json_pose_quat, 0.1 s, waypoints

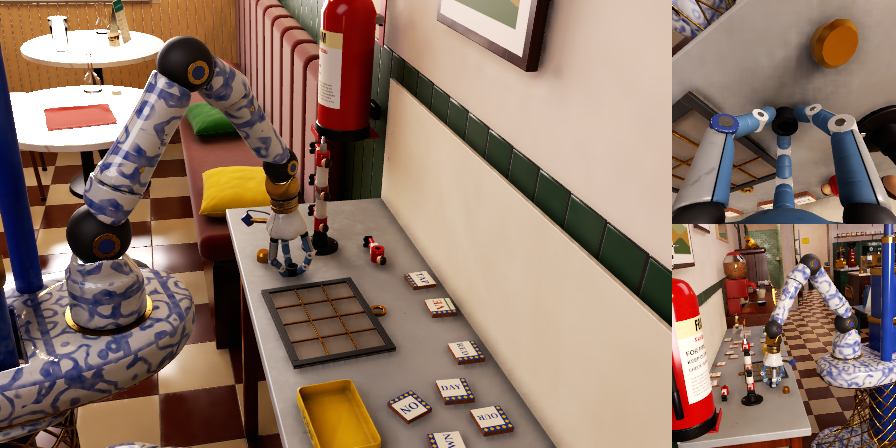R 469 49 16, 9 -5 -100, 95 29 7, 23, tips 0 -19 146, 17 10 146, -17 10 146. Base. Camera -140 -1165 841, 45 76 -46, 87 -49 4
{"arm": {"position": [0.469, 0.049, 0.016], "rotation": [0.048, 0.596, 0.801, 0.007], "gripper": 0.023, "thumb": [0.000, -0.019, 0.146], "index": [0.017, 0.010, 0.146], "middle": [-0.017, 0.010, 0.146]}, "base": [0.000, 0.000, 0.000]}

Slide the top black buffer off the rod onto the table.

{"arm": {"rotation": [0.049, 0.595, 0.802, 0.008], "gripper": 0.009, "thumb": [0.000, -0.008, 0.142], "index": [0.003, 0.003, 0.140], "middle": [-0.004, 0.001, 0.139]}, "base": [0.000, -0.001, 0.000]}
